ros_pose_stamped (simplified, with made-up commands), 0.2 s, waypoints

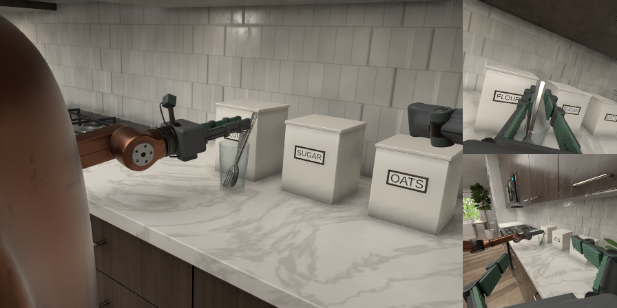R 504 -206 313, 52 85 -7, 84 -50 21, 138. L 852 335 163, 97 -21 10, -21 -98 1, 23. Camera 91 -266 352, 75 61 -26, 64 -77 4
right_pose: {position: {x: 0.5037, y: -0.2058, z: 0.3125}, orientation: {x: -0.596, y: -0.424, z: -0.627, w: 0.268}}
right_gripper: {position: 0.1380}
left_pose: {position: {x: 0.8518, y: 0.3354, z: 0.1628}, orientation: {x: 0.667, y: -0.069, z: 0.738, w: 0.082}}
left_gripper: {position: 0.0227}

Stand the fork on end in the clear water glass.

right_pose: {position: {x: 0.5038, y: -0.2059, z: 0.3125}, orientation: {x: -0.596, y: -0.424, z: -0.627, w: 0.268}}
left_pose: {position: {x: 0.8470, y: 0.3365, z: 0.1654}, orientation: {x: 0.666, y: -0.070, z: 0.738, w: 0.082}}
